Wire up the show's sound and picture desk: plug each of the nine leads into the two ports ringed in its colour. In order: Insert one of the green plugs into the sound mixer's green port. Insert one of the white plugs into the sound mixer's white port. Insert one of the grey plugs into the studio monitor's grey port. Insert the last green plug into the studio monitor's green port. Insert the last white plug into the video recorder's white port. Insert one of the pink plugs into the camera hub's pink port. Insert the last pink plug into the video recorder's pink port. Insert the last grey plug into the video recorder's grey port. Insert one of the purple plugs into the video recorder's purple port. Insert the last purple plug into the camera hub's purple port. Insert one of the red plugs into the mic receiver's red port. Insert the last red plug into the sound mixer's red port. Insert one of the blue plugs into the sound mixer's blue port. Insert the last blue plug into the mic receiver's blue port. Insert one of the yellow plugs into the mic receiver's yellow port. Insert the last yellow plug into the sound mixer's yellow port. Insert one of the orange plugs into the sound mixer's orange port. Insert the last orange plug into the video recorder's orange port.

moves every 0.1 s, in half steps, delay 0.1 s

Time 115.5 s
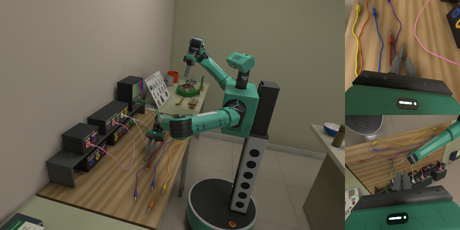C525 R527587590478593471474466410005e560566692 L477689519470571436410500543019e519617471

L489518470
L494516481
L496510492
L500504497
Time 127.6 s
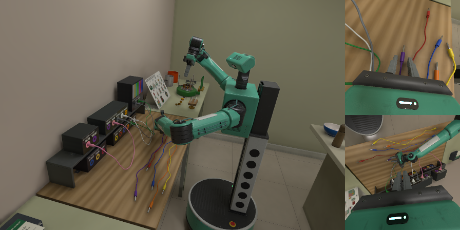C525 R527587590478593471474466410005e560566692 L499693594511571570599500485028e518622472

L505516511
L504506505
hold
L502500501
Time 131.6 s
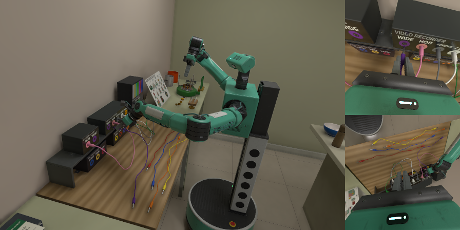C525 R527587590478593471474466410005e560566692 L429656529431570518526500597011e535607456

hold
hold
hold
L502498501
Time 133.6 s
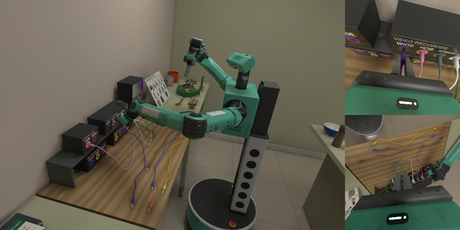C525 R527587590478593471474466410005e560566692 L423656530432571518525500597011e530606460

L470496508500500503500
L470496508
L477496505
L482496504501498506500
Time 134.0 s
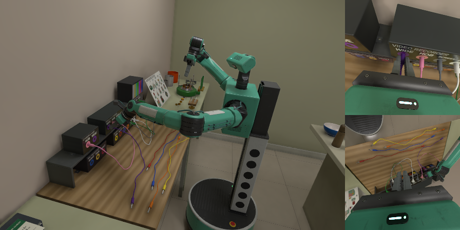C525 R528587590478593471475466410005e560566692 L420656531433572518525500597011e528606462

hold
hold
L496496499
L508498496500500503500
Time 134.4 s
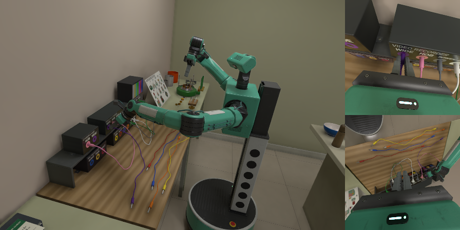C525 R528587590478593471474466410005e560566692 L420656531432571518525500597011e528606462

L510498497
hold
hold
hold
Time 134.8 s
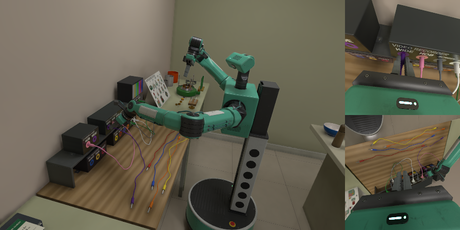C525 R527587590478593471474466410005e560566692 L420656531432571518525500597011e529607461

L504496501 B500500500
hold
hold
hold
hold
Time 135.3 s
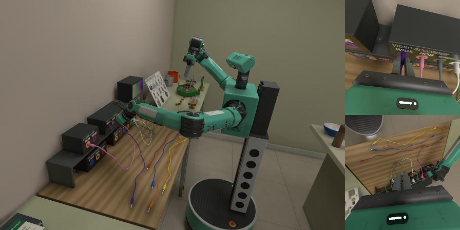C525 R527587590478593471474466410005e560566692 L420656531432571518525500597011e529607461

hold
hold
hold
L503496502500500500516
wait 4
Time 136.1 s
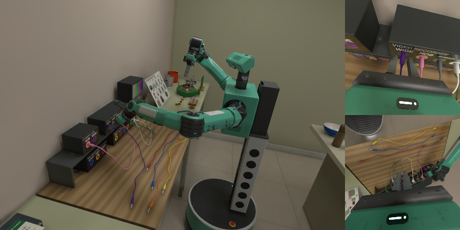C525 R527587590478593471474466410005e560566692 L420656531432571518525500597027e529607461

L514494498
L530488492
L559480483500498500500
L591476476500496500500
L607484460500482500500
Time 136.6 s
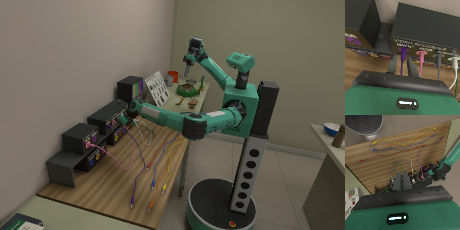C525 R527587590478593471474466410005e560566692 L428654529432571517525500597027e536608454

L604496444500462500500e560516454
L583506421500446500500e549514466
L561512403498438499500e537514475
L543518391498434499500
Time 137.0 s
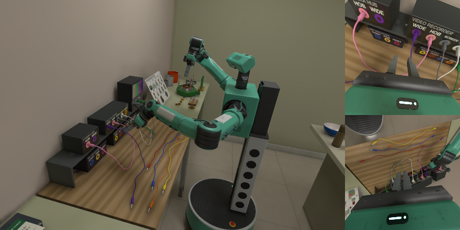C525 R527587590478593471474466410005e560566692 L448654515429571498496500600027e548612445

L535516385500434500500
L532516383500436500500
L532516383498436499500
L532516383498434499500
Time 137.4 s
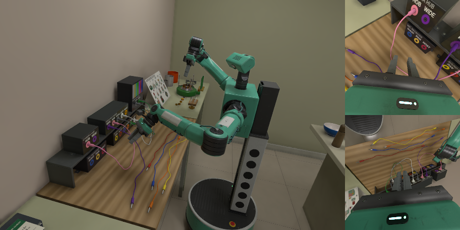C525 R527587590478593471474466410005e560566692 L455658491438571467452500588027e553616442

L533516384498434499500
L532518385500434500500e507500497
L534518387499434502500
L535526392497436500500
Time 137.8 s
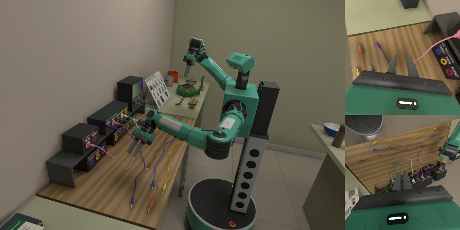C525 R527587590478593471474466410005e560566692 L461662467460571442418500557027e556617441

L534542399498436499500
L530560416500436500500
L525578437500438500500
L519580459498448499500
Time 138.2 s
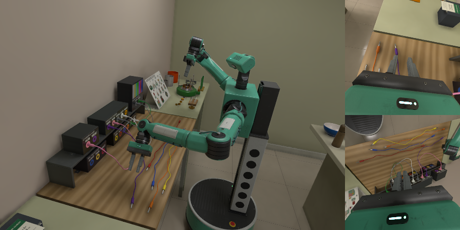C525 R527587590478593471474466410005e560566692 L467672447490571430401500514027e552618442

L513572478498464499500
L509552491500478500500e470500518
L505528496e479498512
L503508500
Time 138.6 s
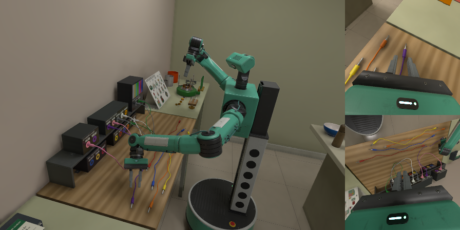C525 R527587590478593471474466410005e560566692 L469686443507570429400501490027e546619446

hold
hold
L502498501
hold
L501500496
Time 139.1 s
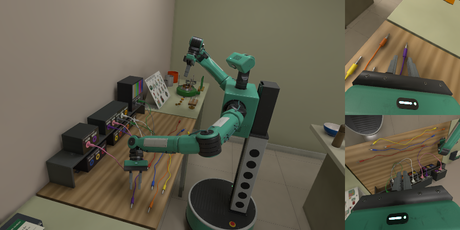C525 R527587590478593471474466410005e560566692 L469687442507571430400501490027e546619446

L497506483499502502500
L496516470500506503500
L497526463502508501500
L499528467500506500500
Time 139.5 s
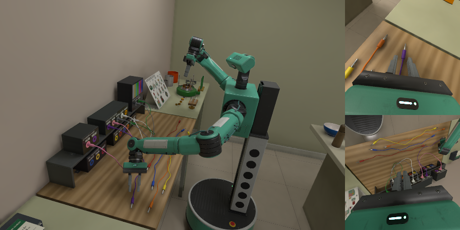C525 R527587590478593471474466410005e560566692 L468690438505571430400500493027e548620445

L499526480
L501518491
L501508496
hold
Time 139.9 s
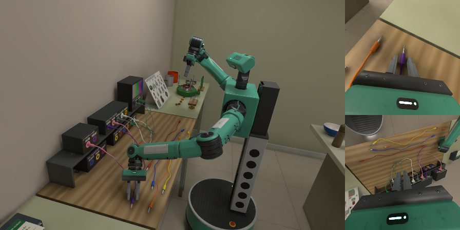C525 R527587590478593471474466410005e560566692 L468695434504571429400500495027e548621445

hold
L502498501500500500472
hold
hold
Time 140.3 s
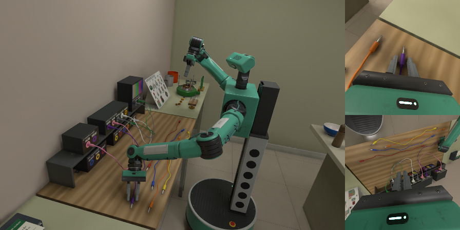C525 R527587590478593471474466410005e560566692 L468695434504571429400500495014e547621445

hold
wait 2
L498484506
L492468514500504503500
L483440527499518502500
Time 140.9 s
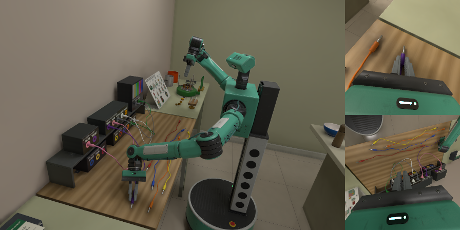C525 R527587590478593471474466410005e560566692 L467694434503571429400500495012e548620445

L475418536500534500500
L468414541500550500500
L469424544500558500500
L470432550499562502500
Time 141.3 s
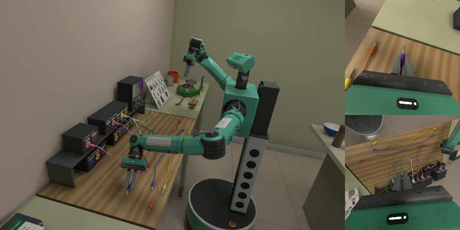C525 R527587590478593471474466410005e560566692 L461679442484571431403500523012e554619441

L468438556499564502500
L469444564499564502500
L472448571500562500500
L473454576500562500500
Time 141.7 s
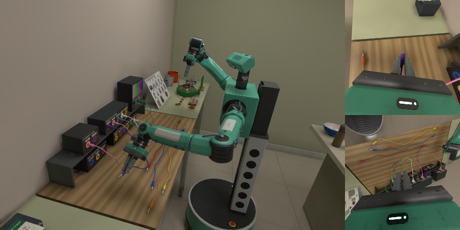C525 R527587590478593471474466410005e560566692 L454667454455571445423500563012e560620438

L473458579500564500500
L474462582499564502500
L472464581499564502500
L465470581500564500500
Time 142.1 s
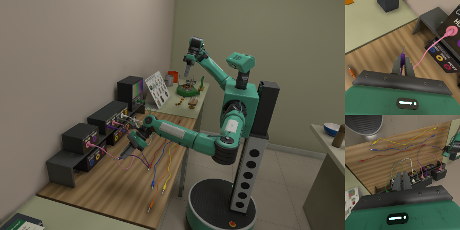C525 R527587590478593471474466410005e560566692 L448659470436570470459500591012e563621438

Re498502499 L456474576500564500500e480484508
L446482570502562501500
L437486561502560501500
L430498551500550500500
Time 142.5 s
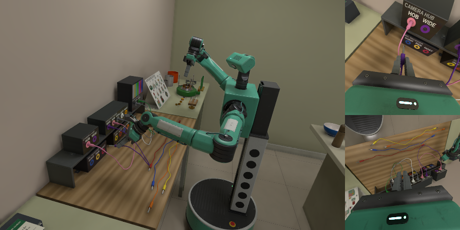C525 R527587590478593471474466410005e560566692 L438655486429571502503500600012e557617440

L425502540500538500500
L434504527500520500500
L448504517
L471500509
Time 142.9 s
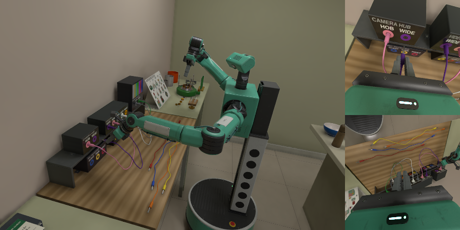C525 R527587590478593471474466410005e560566692 L423655493432571518525500597012e545613447

L489500505e485490511
L499496502
hold
L502498501
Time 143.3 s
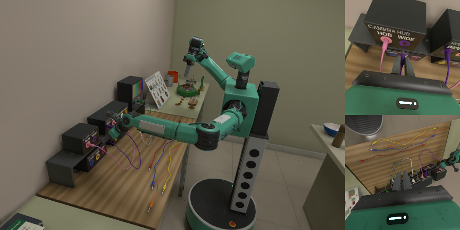C525 R527587590478593471474466410005e560566692 L420656494431571518525500597012e544612448

hold
hold
L500498503
L497498505
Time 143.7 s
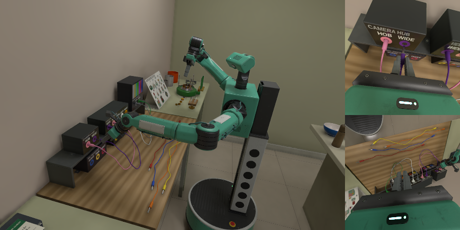C525 R527587590478593471474466410005e560566692 L419656494432571518525500597012e543612448

L494498505
L491498506
L491496506
L492496504
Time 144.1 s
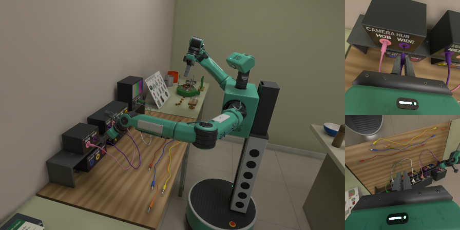C525 R527587590478593471474466410005e560566692 L417656494432571518525500597012e541611450

hold
L500496503
hold
hold
L495496504500502500500
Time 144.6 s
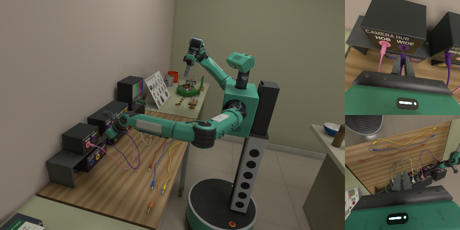C525 R527587590478593471474466410005e560566692 L416656495432571518525500597012e541611450

L487496505
L480496508
L476496510499500504500
L472496512
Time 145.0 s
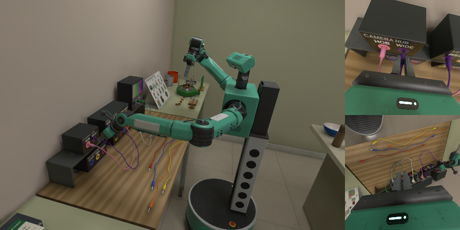C525 R527587590478593471474466410005e560566692 L413656495432571518526500597012e537611453

L470496511
L477496508
L483496507501500506500
hold
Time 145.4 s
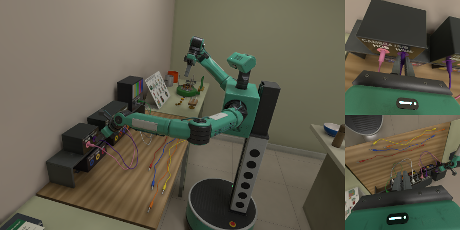C525 R528587590477593471475466410005e560566692 L411656496432571518526500597012e535611455

hold
L498496503502500504500
L509496501500500503500
L512496501
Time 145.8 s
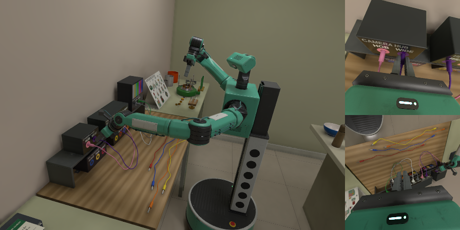C525 R527587590478593471474466410005e560566692 L411656496432571518526500597012e536611454

hold
hold
hold
L504494501500500500500 B500500500
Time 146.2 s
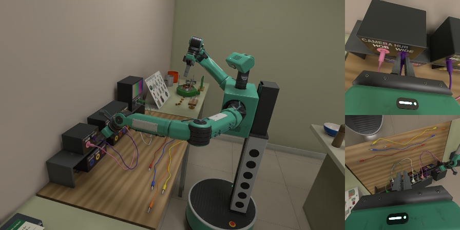C525 R527587590478593471474466410005e560566693 L411656496431570518526500597012e536611453

hold
hold
hold
L504496501
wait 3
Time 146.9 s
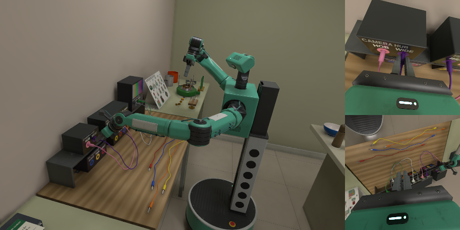C525 R527587590478593471474466410005e560566693 L411656496431571518526500597012e536611453

L504496501500500500516
hold
hold
L512492501
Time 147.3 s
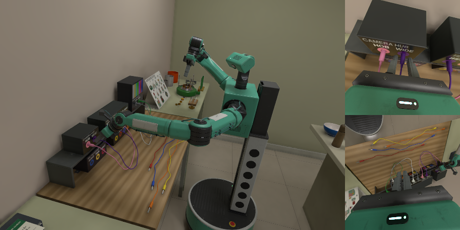C525 R527587590478593471474466410005e560566692 L411656496432571518526500597028e536611453

L527488497
L558480487
L591478476500498500500
L609486474500484500500
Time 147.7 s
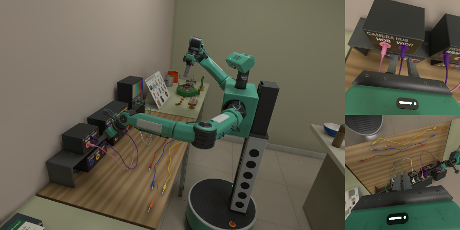C525 R527587591478593471474466410005e560566692 L422653493431571518525500597028e546613446

L613498482501464498500
L607510497501448498500
L600516514498440499500
L595520528498436499500
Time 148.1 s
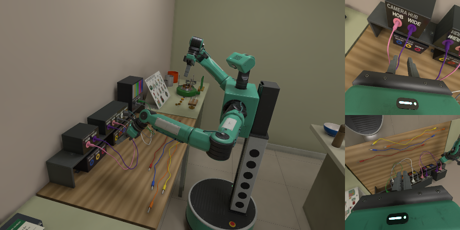C525 R527587590478593471474466410005e560566693 L444655492430571495493500600028e558618440

L592520536500436500500
L592522540500436500500e454478524
L592524543500436500500e441468532
L594526544500436500500
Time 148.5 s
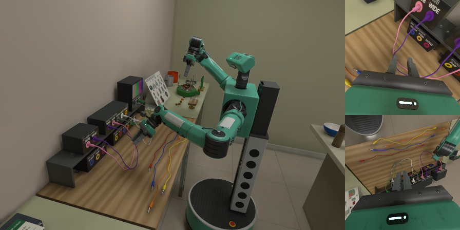C525 R527587590478593471474466410005e560566693 L462659499438571465450499587028e551614443

L594532544498436499500
L587548537500436497500
L576566527500438497500
L558578514498440499500
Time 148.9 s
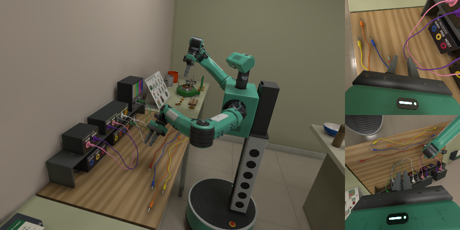C525 R527587591478593471474466410005e560566692 L480669506460571442417499556028e536612454

L537582504498444499500e443518546
L520574497500458500500e459518537
L509558494501474498500
L506538495501486498500
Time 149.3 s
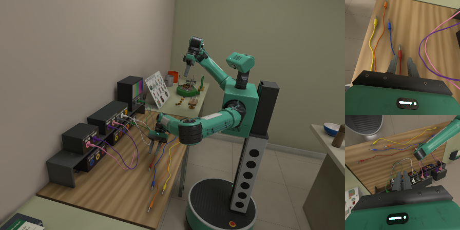C525 R527587590478593471474466410005e560566692 L484684506480570432404500528028e527616461

L504520498
L503506500
hold
hold
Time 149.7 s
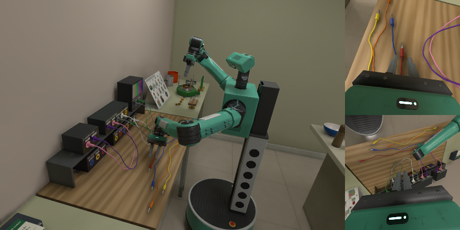C525 R527587590478593471474466410005e560566692 L485687505482571432403500526028e526617461

L500498500500500500491
L498504489499494502500
L496512475500488503500
L494520467502486501500
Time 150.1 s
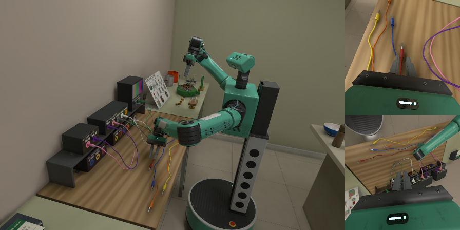C525 R527587591478593471474466410005e560566692 L484689503484570431402500522019e527618461

L493524468500488500500
L495518479
L500510490
L501504498
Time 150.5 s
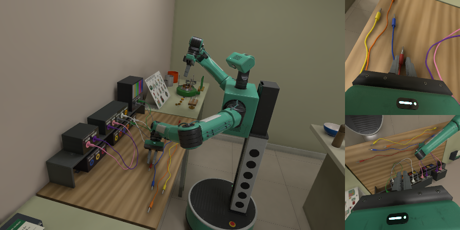C525 R527587590478593471474466410005e560566692 L482693498488571430401500517019e528620459

L502504501
L500506503
L502510501
L502506501
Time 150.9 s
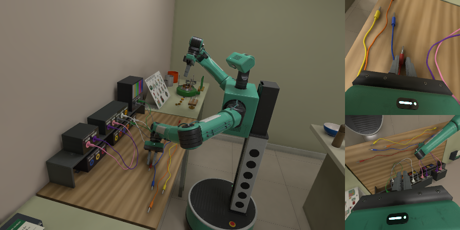C525 R527587590478593471474466410005e560566692 L482695498488570430401500517019e528620460

hold
hold
L502498501500500500481
hold
hold
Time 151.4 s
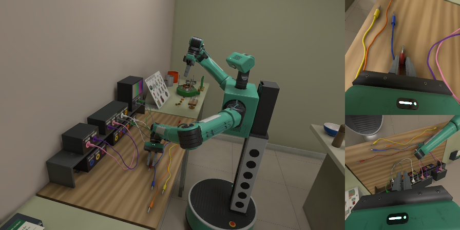C525 R527587590478593471474466410005e560566692 L482695498488570430401500517012e528621460

hold
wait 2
L504484505
L504466512500502500500
L503436524500516500500
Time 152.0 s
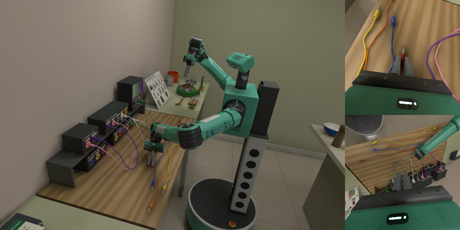C525 R527587590478593471474466410005e560566692 L482693499488571430402500517011e528620460

L502414531500532500500e514464488
L497408532500546500500
L485414528499554502500
L465424522499560502500
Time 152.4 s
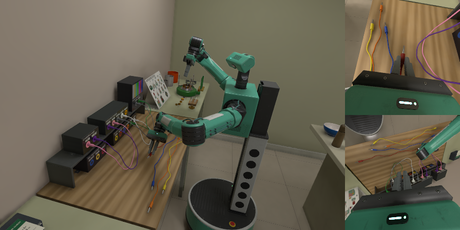C525 R527587591478593471474466410005e560566692 L481675505467571437411500546011e533613456

L448434512500560500500
L431452500500560500500
L419472494499562502500
L414488490499562502500
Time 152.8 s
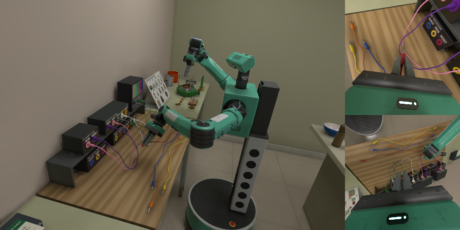C525 R527587590478593471474466410005e560566692 L467665506444571457439500579011e542613449

L414496490499562502500
L415502496502562501500e530510482
L416506502502562501500e521504488
L417510510500560503500e504498498
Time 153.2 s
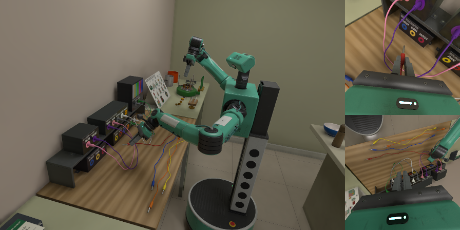C525 R527587590478593471474466410005e560566692 L449666505431571485479500598011e549615444

L420516519499560502500e488500506
L422526528500558500500e470496518
L428538530501552498500e460494526
L442558523502532501500
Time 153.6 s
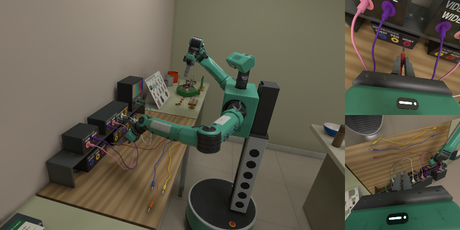C525 R527587590478593471474466410005e560566692 L432671509431571514520500598011e544614447

L461572514502514501500
L477572508
L485554507
L495530504
